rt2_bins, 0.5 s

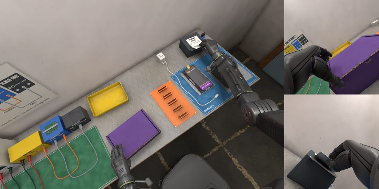R 610 -568 99, 75 -24 -62, 59 -19 79, 0, tips 13 35 103, 17 43 104, 3 43 104, -10 40 101, -23 42 92. L 466 148 102, 46 -23 -86, -85 16 -50, 76, tips 12 4 105, 18 -84 105, 3 -84 105, -10 -84 102, -23 -84 88. Base. Camera 341 44 808, 37 -20 -91, -67 -73 -11

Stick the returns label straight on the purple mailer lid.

0 128 129 184 128 128 129 255 128 129 128 128 127 128 128 128 128 128 129 129 128 128 128 127 128 128 128 128 128 17 128 128 128 128 128 128 128 128 128 128 128 128 128 128 128 128 128 128
